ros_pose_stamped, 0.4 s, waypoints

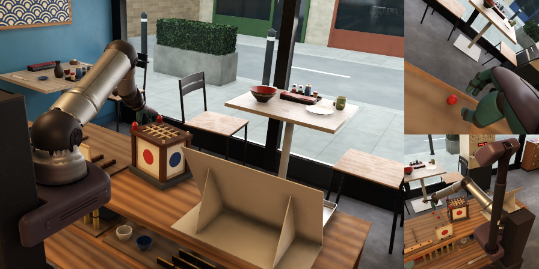R 710 296 931, 0 0 -100, 100 -7 0, 30, tips 15 24 124, 23 69 125, 6 70 125, -10 40 66, -21 39 60. Base. Camera -459 -744 1580, 77 50 -39, 56 -83 5
pose: {position: {x: 0.7104, y: 0.2962, z: 0.9314}, orientation: {x: 0.731, y: 0.682, z: 0.002, w: 0.002}}
gripper: {position: 0.0300}
thumb: {thumb_x: 0.0148, thumb_y: 0.0244, thumb_z: 0.1241}
index: {index_x: 0.0234, index_y: 0.0690, index_z: 0.1250}
middle: {middle_x: 0.0060, middle_y: 0.0697, middle_z: 0.1250}
ring: {ring_x: -0.0100, ring_y: 0.0398, ring_z: 0.0661}
little: {little_x: -0.0214, little_y: 0.0386, little_z: 0.0599}
base: {forward: 0.0000, left: 0.0000, turn_left: 0.000}

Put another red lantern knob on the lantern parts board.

pose: {position: {x: 0.6587, y: 0.1995, z: 1.0677}, orientation: {x: 0.731, y: 0.682, z: 0.000, w: 0.000}}
gripper: {position: 0.0294}
thumb: {thumb_x: 0.0151, thumb_y: 0.0252, thumb_z: 0.1237}
index: {index_x: 0.0234, index_y: 0.0689, index_z: 0.1250}
middle: {middle_x: 0.0060, middle_y: 0.0696, middle_z: 0.1251}
little: {little_x: -0.0212, little_y: 0.0386, little_z: 0.0600}
